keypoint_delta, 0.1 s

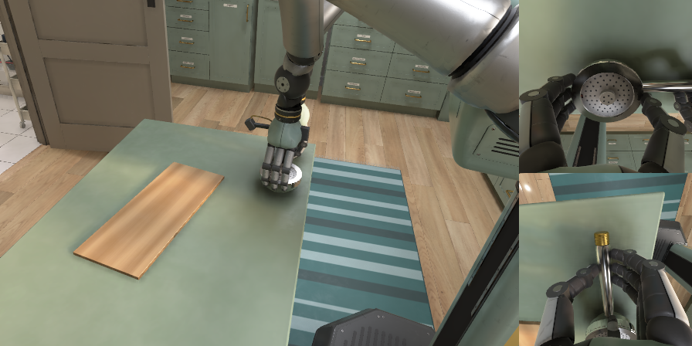R 116 544 925, 1 100 0, 98 -1 -19, 16, tips 0 -18 144, 23 15 146, 0 15 146, -23 15 146. L 84 517 769, -1 100 -1, 29 1 96, 99, tips 0 62 145, 23 -50 147, 0 -56 147, -23 -51 146. Base. Camera 1364, 3 56 83, 100 -6 0

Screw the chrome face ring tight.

R500500500515500498486500504t500526487i500483493m500485494r500485494 L500501502538501456459499538t500463499i500520499m500518501r500520499 B500500500
